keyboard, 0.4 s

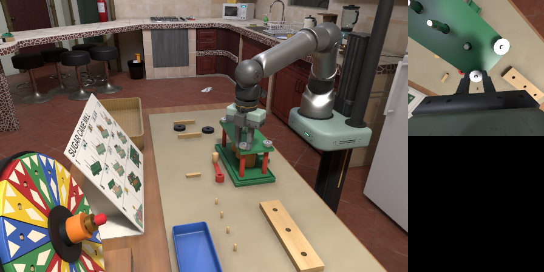R 126 439 824, 0 100 0, 82 0 -57, 27. Base. Camera 592, 0 45 90, 100 -1 0

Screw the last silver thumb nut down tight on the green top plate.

> z15
